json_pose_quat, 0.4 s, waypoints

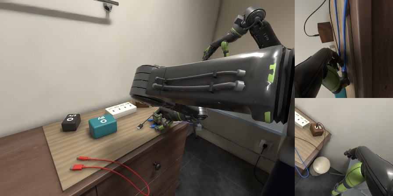R 413 -304 314, 0 0 -100, 100 0 0, 96, tips 15 -12 123, 21 106 124, 4 106 125, -13 107 122, -28 104 102. L 494 35 13, 38 72 -59, -88 47 1, 4, tips 17 -33 107, 18 -60 108, 7 -43 69, -10 -40 61, -21 -40 55. Base. Camera 125 431 378, 67 -64 -38, -67 -74 5
{"right": {"position": [0.413, -0.304, 0.314], "rotation": [0.001, -0.707, -0.707, 0.000], "gripper": 0.096, "thumb": [0.015, -0.012, 0.123], "index": [0.021, 0.106, 0.124], "middle": [0.004, 0.106, 0.125], "ring": [-0.013, 0.107, 0.122], "little": [-0.028, 0.104, 0.102]}, "left": {"position": [0.494, 0.035, 0.013], "rotation": [0.388, -0.455, 0.766, 0.236], "gripper": 0.004, "thumb": [0.017, -0.033, 0.107], "index": [0.018, -0.060, 0.108], "middle": [0.007, -0.043, 0.069], "ring": [-0.010, -0.040, 0.061], "little": [-0.021, -0.040, 0.055]}, "base": [0.000, 0.000, 0.000]}

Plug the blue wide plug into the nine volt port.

{"left": {"position": [0.495, 0.036, 0.035], "gripper": 0.000, "thumb": [0.019, -0.047, 0.099], "index": [0.020, -0.046, 0.100], "middle": [0.007, -0.043, 0.064], "ring": [-0.010, -0.041, 0.057], "little": [-0.021, -0.040, 0.052]}}
